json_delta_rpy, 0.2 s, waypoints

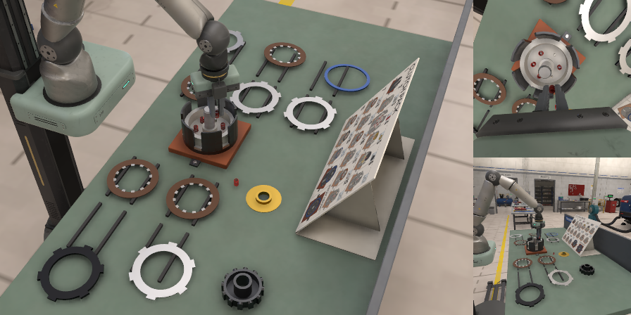R 501 -17 131, 0 -1 -100, 76 65 0, 11. Base. Camera 1011 -1057 1178, -28 63 -73, 92 39 -1

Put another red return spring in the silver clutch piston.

{"arm": {"position": {"x": -0.6, "y": 0.2, "z": -15.2}, "rotation": {"roll": 0.0, "pitch": 0.0, "yaw": -0.1}, "grip": 0.06}}
